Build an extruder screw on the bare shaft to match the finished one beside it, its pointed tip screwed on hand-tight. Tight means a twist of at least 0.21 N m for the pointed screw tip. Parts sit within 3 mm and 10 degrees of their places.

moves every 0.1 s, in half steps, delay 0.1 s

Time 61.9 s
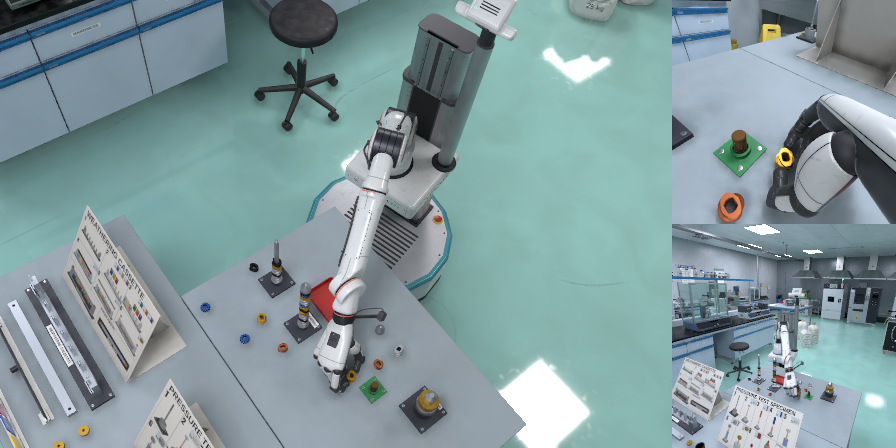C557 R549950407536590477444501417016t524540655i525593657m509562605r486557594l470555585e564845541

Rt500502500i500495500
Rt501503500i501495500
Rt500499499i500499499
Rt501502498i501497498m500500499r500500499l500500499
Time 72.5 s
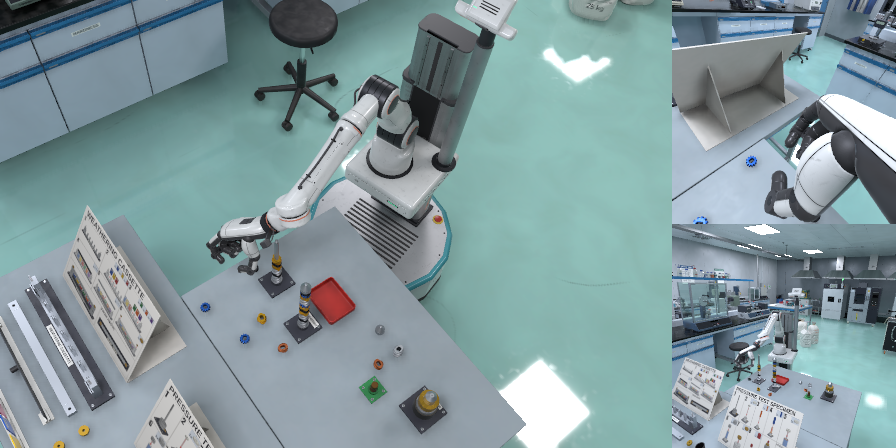C557 R456909471485591462408500538026t524534655i524599657m509562606r486557594l469556584e555825569

R441564488497464503500
R441566486497464503500
R444572483496466501500
R448578482496468501500
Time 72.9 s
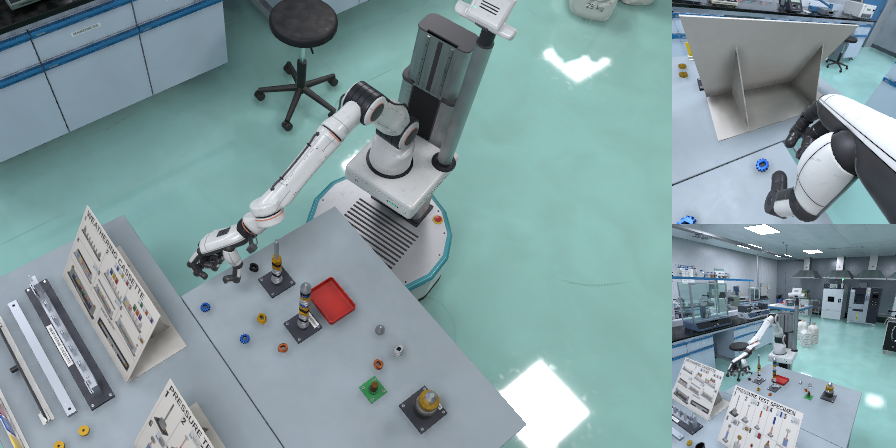C557 R442926466497591458400501508025t524534655i524599657m509562606r486557594l469556584e542833566

R463570483497478503500
R480554486497490503500
R492528494
R498508499498500500500
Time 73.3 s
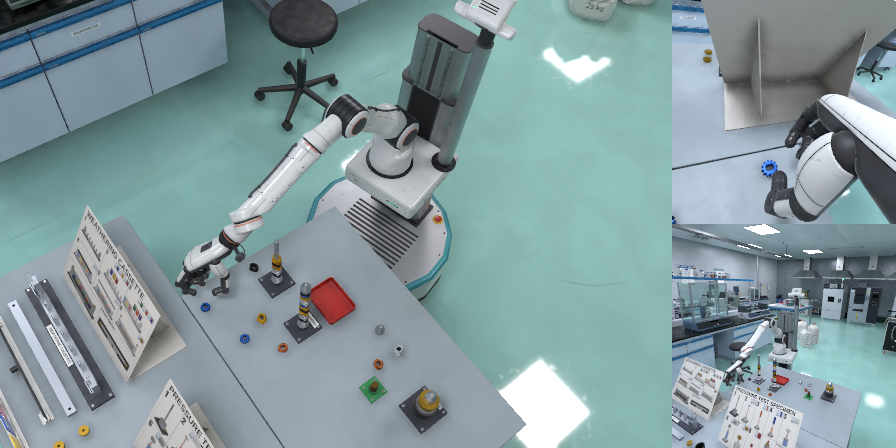C557 R436940463503591458400500494025t524534655i524599657m509562606r486557594l469556584e535841562

hold
R500500502
hold
hold
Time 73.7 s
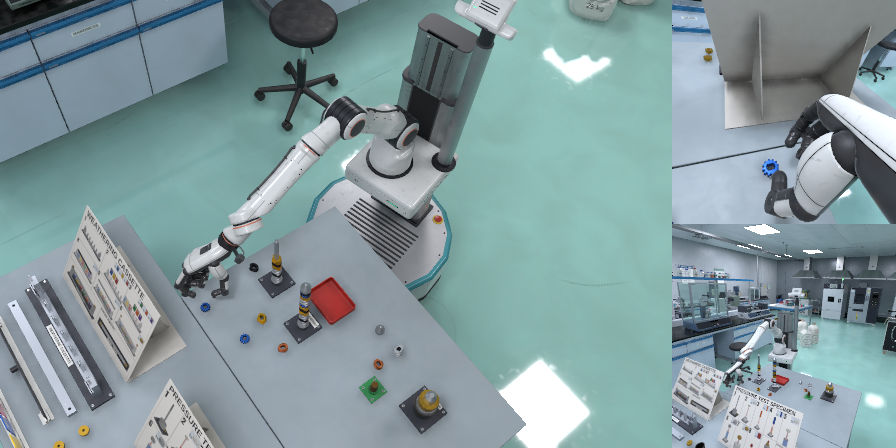C557 R436940463503590457400500494025t524534655i524599657m509562606r486557594l469556584e535841562

R502498501
R502500500
R502500500
hold
hold
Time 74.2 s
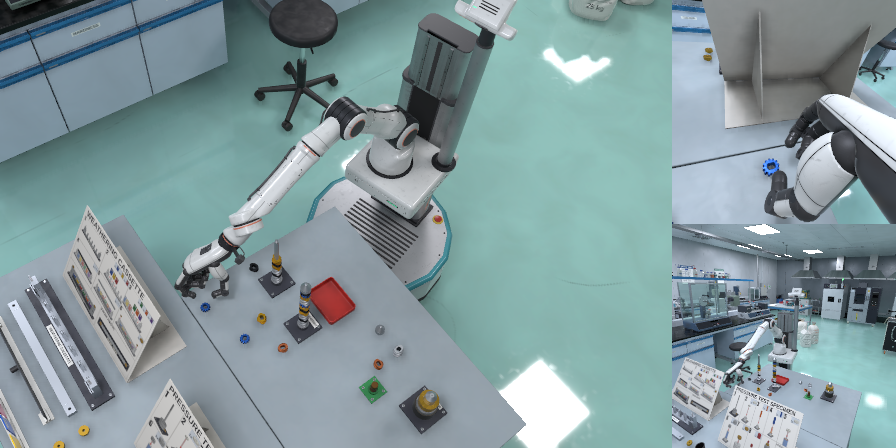C557 R436940462503590457400500494025t524534655i524599657m509562606r486557594l469556584e535841562

hold
R502520491t500502500i500499500
R503540481t500504500i500497500
R504548476t500506500i500495500
R501536481i500495500
